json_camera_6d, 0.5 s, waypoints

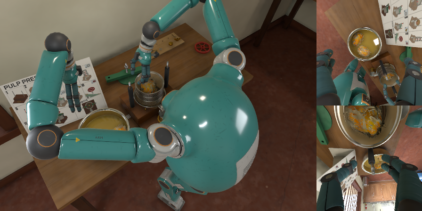R -99 -136 1094, -30 72 63, 59 66 -47, 57, tips 0 -38 146, 12 36 147, -12 36 147. L -312 -55 908, -2 56 83, -11 -83 55, 126, tips 0 88 137, 12 -87 139, -12 -87 139. Base. Camera 1104, 2 -56 -83
{"right": {"position": [-0.099, -0.136, 1.094], "rotation": [0.753, -0.226, 0.618, 0.587, 0.656, -0.475], "gripper": 0.057, "thumb": [0.000, -0.038, 0.146], "index": [0.012, 0.036, 0.147], "middle": [-0.012, 0.036, 0.147]}, "left": {"position": [-0.312, -0.055, 0.908], "rotation": [-0.994, 0.078, -0.081, -0.110, -0.825, 0.554], "gripper": 0.126, "thumb": [0.000, 0.088, 0.137], "index": [0.012, -0.087, 0.139], "middle": [-0.012, -0.087, 0.139]}, "base": [0.000, 0.000, 0.000]}

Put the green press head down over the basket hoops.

{"right": {"position": [-0.105, -0.214, 1.168], "rotation": [0.843, -0.269, 0.465, 0.504, 0.696, -0.511], "gripper": 0.064, "thumb": [0.000, -0.041, 0.146], "index": [0.012, 0.040, 0.147], "middle": [-0.012, 0.040, 0.147]}, "left": {"position": [-0.312, -0.056, 0.908], "rotation": [-0.994, 0.078, -0.081, -0.109, -0.825, 0.555], "gripper": 0.126, "thumb": [0.000, 0.087, 0.138], "index": [0.012, -0.086, 0.139], "middle": [-0.012, -0.086, 0.138]}, "base": [0.000, 0.000, 0.000]}
